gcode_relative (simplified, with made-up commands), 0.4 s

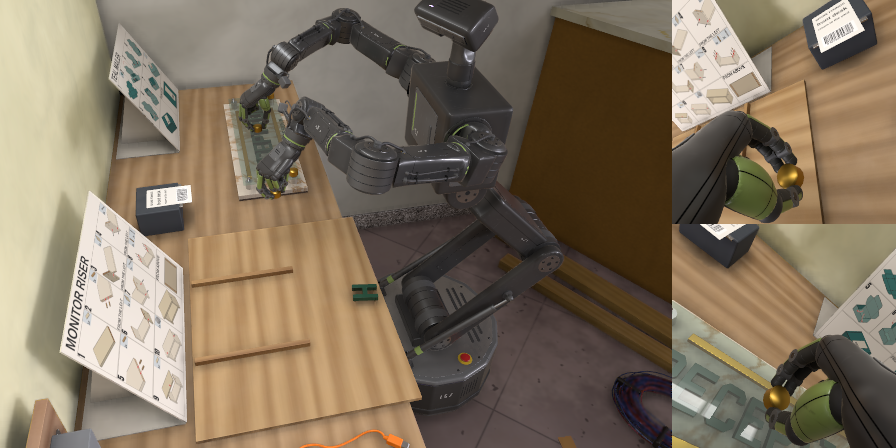R 513 -277 118, -5 0 -100, 100 1 -5, 18, tips 15 30 124, 24 63 125, 7 62 125, -10 43 56, -22 42 51. L 504 57 121, -4 -2 -100, -93 -36 4, 18, tips 15 -28 125, 23 -61 125, 6 -61 125, -10 -43 56, -22 -42 51. Base. Camera 603 1202 984, -17 -74 -65, -98 21 1

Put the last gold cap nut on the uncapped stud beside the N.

T1 G91 G1 X0.0 Y0.0 Z0.0 A0.0 B0.0 C0.0 S3.2
T2 G91 G1 X0.0 Y0.0 Z0.0 A0.0 B0.0 C0.0 S3.4
M100 (base) 23.2 -86.1 0.1
